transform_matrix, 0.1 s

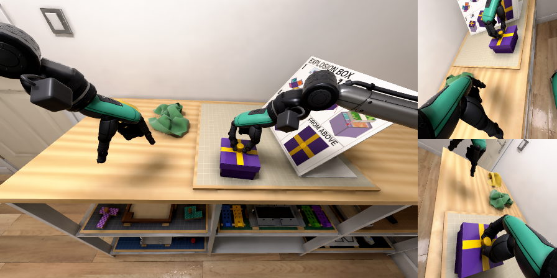R 492 -156 94, 0 2 -100, 71 71 1, 9, tips 14 33 124, 23 58 126, 6 58 125, -10 43 56, -22 41 51. L 481 135 128, -9 13 -99, -60 78 15, 71, tips 15 12 123, 15 -104 124, 6 -44 74, -10 -40 66, -21 -39 60. Base. Camera 214 -13 374, 75 -13 -65, -14 -99 4
right matrix: -0.707 0.708 0.000 0.492 0.707 0.706 0.018 -0.156 0.013 0.013 -1.000 0.094; gripper: 0.009; thumb: 0.014 0.033 0.124; index: 0.023 0.058 0.126; middle: 0.006 0.058 0.125; ring: -0.010 0.043 0.056; little: -0.022 0.041 0.051
left matrix: -0.791 -0.605 -0.090 0.481 -0.611 0.781 0.126 0.135 -0.006 0.155 -0.988 0.128; gripper: 0.071; thumb: 0.015 0.012 0.123; index: 0.015 -0.104 0.124; middle: 0.006 -0.044 0.074; ring: -0.010 -0.040 0.066; little: -0.021 -0.039 0.060
base: 0.000 0.000 0.000

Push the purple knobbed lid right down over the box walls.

right matrix: -0.706 0.708 -0.001 0.492 0.708 0.706 0.018 -0.156 0.014 0.012 -1.000 0.096; gripper: 0.011; thumb: 0.014 0.032 0.124; index: 0.023 0.059 0.126; middle: 0.006 0.059 0.125; ring: -0.010 0.044 0.056
left index: 0.015 -0.105 0.124; middle: 0.006 -0.043 0.075
